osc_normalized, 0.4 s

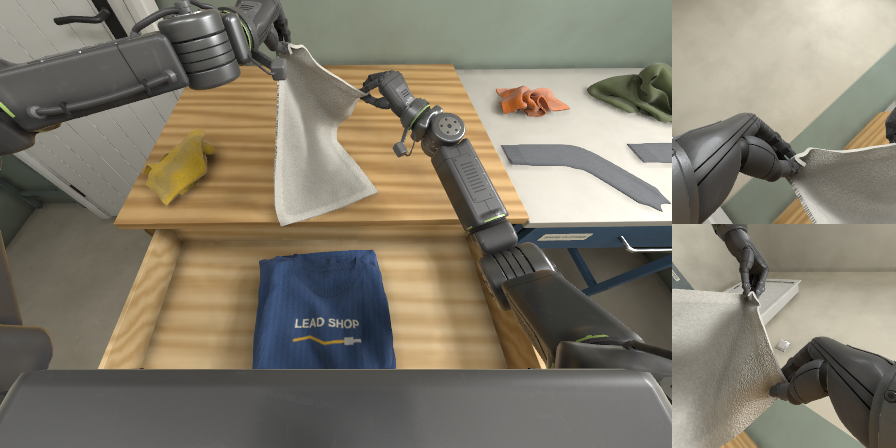R 683 -61 308, 64 65 -40, 27 30 91, 0, tips 14 31 106, 19 42 105, 2 39 106, -11 38 102, -24 39 92. L 640 93 426, 65 -18 -73, -71 20 -68, 2, tips 14 -29 106, 18 -45 106, 3 -44 106, -11 -39 103, -23 -40 92. Base. Head 0 57. Camera 124 0 638, 54 0 -84, 0 -100 0

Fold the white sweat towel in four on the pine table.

[-0.061, -0.006, 0.076, -0.183, 0.158, 0.279, 1.00, 0.000, 0.000, 0.000, 0.000, 0.000, 0.000, 0.000, 0.000, 0.000, 0.000, 0.000, 0.000, 0.000, 0.000, 0.000, -0.055, 0.007, 0.045, 0.010, 0.019, -0.062, 1.00, 0.000, 0.000, 0.000, 0.000, 0.000, 0.000, 0.000, 0.000, 0.000, 0.000, 0.000, 0.000, 0.000, 0.000, 0.000, 0.000, 0.000, 0.000, 0.000, 0.000]
